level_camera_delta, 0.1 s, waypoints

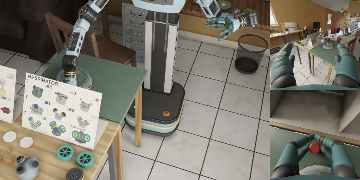R -376 1422 1317, -8 79 -60, -99 0 12, 0, tips 19 -7 128, 19 6 127, -19 21 131, -19 -21 131. L 405 1055 1475, -94 7 -33, -33 2 94, 112, tips 19 66 131, 19 -66 131, -19 -66 131, -19 66 131. Base. Camera 1451, 0 71 70, 100 0 0

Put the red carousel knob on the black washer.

R501500500501500500508t500495502i500507503m500493498r500507498 L500500500500500500500 B500500501
